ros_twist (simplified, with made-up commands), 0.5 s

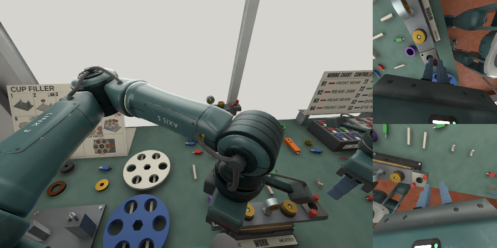R 363 -280 162, 0 0 -100, 67 -74 0, 23. L 258 -28 151, 2 0 -100, -96 28 -2, 10. Base. Camera 114 19 481, 78 17 -60, 22 -98 0

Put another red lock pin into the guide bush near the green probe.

right_twist: {linear: {x: 0.000, y: 0.000, z: 0.000}, angular: {x: 0.00, y: 0.00, z: 0.00}}
right_gripper: {position: 0.023}
left_twist: {linear: {x: -0.008, y: 0.020, z: -0.021}, angular: {x: -0.01, y: 0.01, z: 0.00}}
left_gripper: {position: 0.000}
cmd_vel: {linear: {x: 0.000, y: 0.000}, angular: {z: 0.000}}
